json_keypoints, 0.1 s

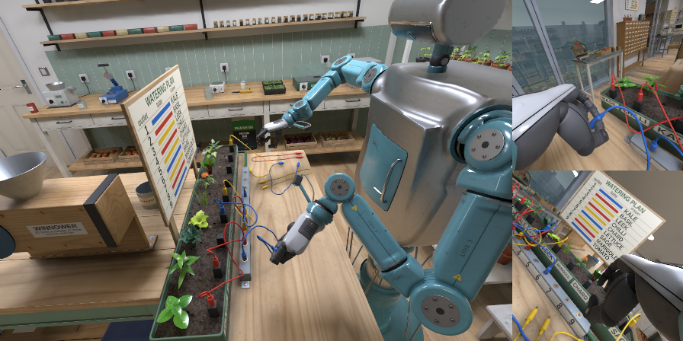R 445 -329 173, 43 14 -89, 85 26 45, 12, tips 18 28 106, 17 66 108, 6 43 74. L 451 201 152, 54 -18 -82, -40 -92 -6, 0, tips 18 -36 105, 19 -57 107, 6 -45 63. Base. Camera 474 597 652, 1 -84 -54, -100 3 -7
{"right": {"points": [393.6, -345.7, 279.8, 431.5, -333.7, 165.5, 458.6, -325.3, 179.7], "thumb": [17.6, 27.8, 106.5], "index": [17.3, 65.6, 108.3], "middle": [6.5, 43.5, 74.3]}, "left": {"points": [386.6, 222.9, 250.5, 447.2, 192.1, 151.1, 455.3, 210.8, 152.3], "thumb": [17.9, -35.8, 105.0], "index": [18.7, -57.4, 107.5], "middle": [6.4, -45.0, 62.7]}, "base": [0.0, 0.0, 0.000]}

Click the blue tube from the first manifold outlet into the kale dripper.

{"right": {"points": [393.5, -345.7, 279.8, 431.5, -333.6, 165.5, 458.5, -325.2, 179.7], "thumb": [17.6, 27.6, 106.5], "index": [17.1, 65.7, 108.2], "middle": [5.7, 43.5, 74.6]}, "left": {"points": [409.2, 203.3, 246.5, 490.0, 160.7, 168.0, 498.1, 178.9, 169.1], "thumb": [21.0, -57.4, 91.1], "index": [23.5, -35.3, 90.4], "middle": [6.4, -45.0, 62.9]}}
